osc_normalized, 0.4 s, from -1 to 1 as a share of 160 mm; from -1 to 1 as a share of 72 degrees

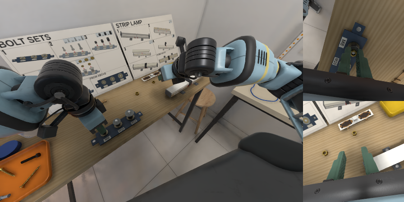R 566 -213 917, 71 6 -70, 8 -100 -1, 33. L 446 87 843, -1 -1 -100, 88 47 -1, 13. Base. Head -20 48. Camera 225 -27 1180, 63 -23 -74, -34 -94 0

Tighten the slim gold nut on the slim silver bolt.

[0.000, 0.000, 0.000, 0.000, 0.000, 0.000, 0.39, -0.002, -0.004, -0.001, -0.001, 0.000, -0.091, 0.83, 0.000, 0.000, 0.000, 0.000, 0.000]
